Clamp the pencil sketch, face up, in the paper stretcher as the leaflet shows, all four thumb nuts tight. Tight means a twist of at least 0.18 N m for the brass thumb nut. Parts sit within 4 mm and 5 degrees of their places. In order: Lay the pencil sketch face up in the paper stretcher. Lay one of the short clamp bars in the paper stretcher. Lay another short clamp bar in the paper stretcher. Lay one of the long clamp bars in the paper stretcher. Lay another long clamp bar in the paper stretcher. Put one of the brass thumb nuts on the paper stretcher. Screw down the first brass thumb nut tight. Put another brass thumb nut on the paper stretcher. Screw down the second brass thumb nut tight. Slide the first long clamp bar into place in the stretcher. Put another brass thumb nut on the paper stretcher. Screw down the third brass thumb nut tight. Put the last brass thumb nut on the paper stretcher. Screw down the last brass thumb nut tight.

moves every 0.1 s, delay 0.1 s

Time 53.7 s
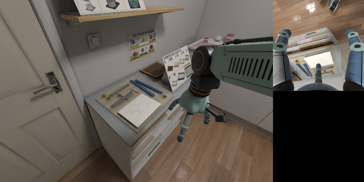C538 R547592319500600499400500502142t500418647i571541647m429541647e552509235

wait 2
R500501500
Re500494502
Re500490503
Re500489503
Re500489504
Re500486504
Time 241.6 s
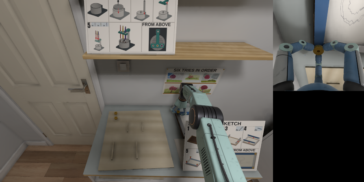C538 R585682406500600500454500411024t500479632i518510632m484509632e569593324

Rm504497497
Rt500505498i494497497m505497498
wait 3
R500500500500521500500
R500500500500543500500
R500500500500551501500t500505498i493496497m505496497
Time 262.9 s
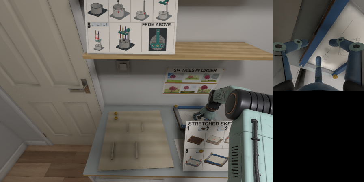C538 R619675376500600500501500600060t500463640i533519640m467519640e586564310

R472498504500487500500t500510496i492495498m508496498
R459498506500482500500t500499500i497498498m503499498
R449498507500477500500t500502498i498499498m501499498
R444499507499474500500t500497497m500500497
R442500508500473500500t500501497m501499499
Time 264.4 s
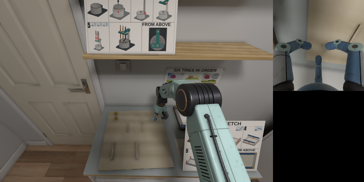C538 R538673387501600500404501527039t500472633i524514632m476514633e545560316

R443501507500474501500
R442500508500474500500
R442500507500473500500
R442500507500473501500
R443500507501474501500
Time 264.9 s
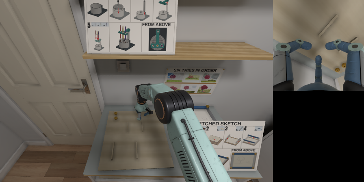C538 R503673392501600500404500472039t500472633i524514632m476514633e525573318

R442501508501473500500
R442501507503473501500
R444501507506474502500
R449501506508476503500
R455504505509479504500
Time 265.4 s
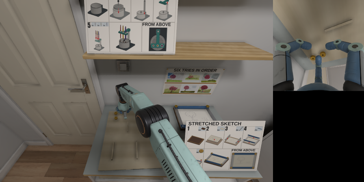C538 R475673396499600504426502432039t500472633i524514632m476514633e513589317

R466507504509485504500
R478510503507490503500
R489512503504495502500
R497513502
R500509501501500501500
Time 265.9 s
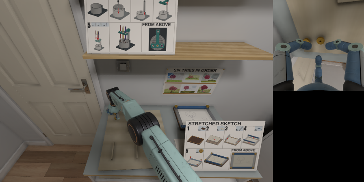C538 R459678398492598515446508416039t500472633i524514632m476514633e506596315

R500505500
R500502500
R500501500
hold
hold
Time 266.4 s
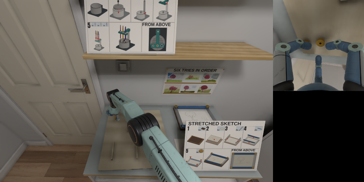C538 R459681398491598516446509416039t500472633i524514632m476514633e506597315

R500503500
R500506499
R499510499
R499513499
R500514499
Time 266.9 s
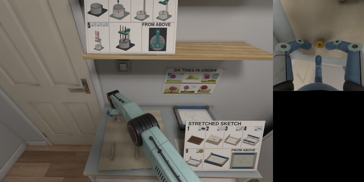C538 R459683398491598516446509416039t500472633i524514632m476514633e506598315

R500512499
R500508500
R500505500
hold
hold
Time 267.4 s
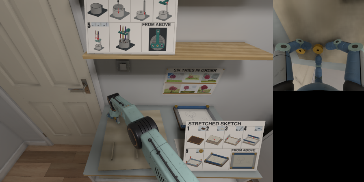C538 R459689397491598516446509416039t500472633i524514632m476514633e506602315

hold
Rt500505500i496498500m504497500
hold
Ri496498500m504498500
Rt500503500i496497500m504498500
Rt500498500i500499500m501500500
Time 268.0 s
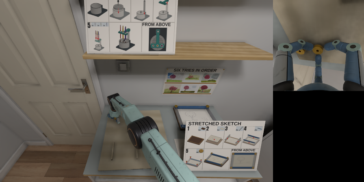C538 R459689397491598516446509416031t500477633i520512632m479512633e506602315

Rt500501499i497498499m504498498
Rt500505497i493496496m508496496
Rt500508496i489494494m511494494
Rt500507497
Rt500506497i491495495
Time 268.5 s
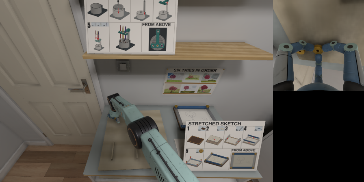C538 R459689397491598516446509416022t500480631i516509631m485509631e506602315

R501500499499500499500t500505498i492496496
R502501496497500498500t500504498i494497496m506496497
R504502493496500498500t500502499i495498497m504497498
R506503490495500497500t500501500i497499498m502498499
R507503488494500497500t500501500i499499500m501500500
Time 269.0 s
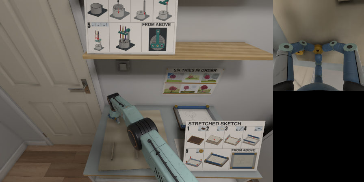C538 R459688396493599513446507416021t500480631i516509631m485509631e506604315

R507503487494500497500t500501500i501500500
R508504487494500496500t500498500i503501500m499501500
R508503487495500496500m498501500
R506502489496500498500
R504500492497500499500
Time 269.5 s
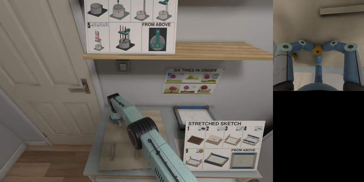C538 R463690389499600503446502416025t500478632i518510631m484510631e506602315

R503500496
R500500500
hold
Rm499500500
R500500500i501501501m499501501
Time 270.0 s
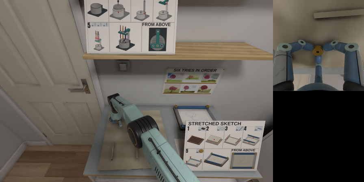C538 R464690387500600500446500416026t500477631i518510631m483510631e506601315

Rt500501501i500500501m500500501
Rt500504500i496498499m504498499
Rt500501500i499500500m501499500
Rt500504499i495497498m504497498
Rt500506497i492495496m508495496
Rt500508496i491494494m509495494
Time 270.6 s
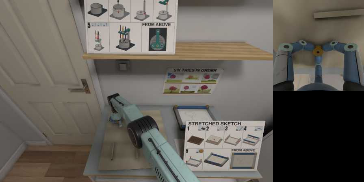C538 R464690387500600500446500416022t500480632i516510631m484509631e506601315

Rt500508496i491495495m509495495
hold
hold
R500496500m508494495
R500490500i492494495
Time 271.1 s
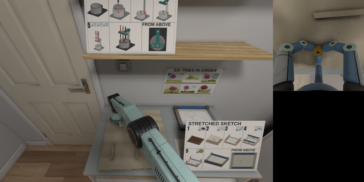C538 R464689387500600500446500416020t500481632i515509631m485509631e506600315

R500482500
R501475500
R506472500
R513473499
R526479498499502499500
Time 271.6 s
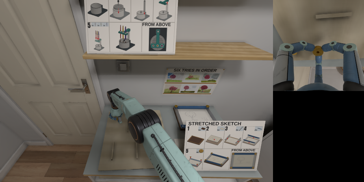C538 R466678387499600501446500416020t500481632i515509631m485509631e507591315

R539487498
R550494497500503500500
R558498497500503500500
R560499496500503500500
R560500497500503500500
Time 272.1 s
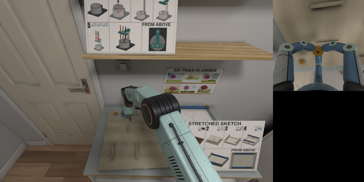C538 R491673385500600500442500418020t500481632i515509631m485509631e519570315

R560500497499503499500
R560500496499504499500
R560500496500504500500
R559499496500503500500
R560499496500503499500
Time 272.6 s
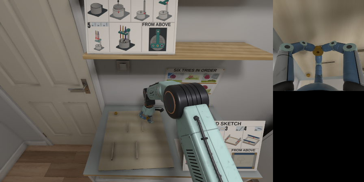C538 R524673383499600501437500422020t500481632i515509631m485509631e536559314

R560500497500503499500
R560500497500503499500
R561500496499503499500
R560500496500503499500
R560500496500503500500
